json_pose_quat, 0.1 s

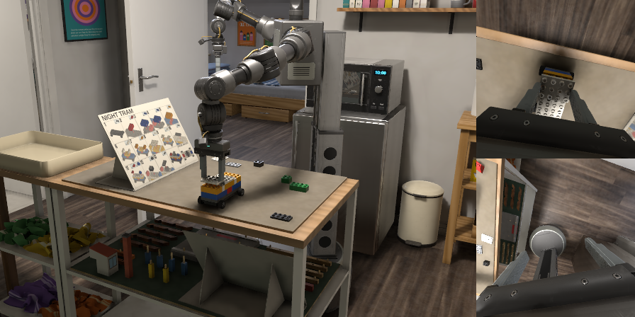R 404 -215 351, 0 0 -100, 0 -100 0, 110. L 414 746 114, 0 0 -100, 86 -52 0, 56. Base. Camera 376 2264 637, -3 -96 -29, -100 3 0
{"right": {"position": [0.404, -0.215, 0.351], "rotation": [0.000, 1.000, -0.001, 0.000], "gripper": 0.110}, "left": {"position": [0.414, 0.746, 0.114], "rotation": [0.001, -0.871, -0.491, 0.001], "gripper": 0.056}, "base": [0.000, 0.000, 0.000]}

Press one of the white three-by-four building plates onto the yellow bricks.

{"left": {"position": [0.414, 0.746, 0.111], "gripper": 0.047}}
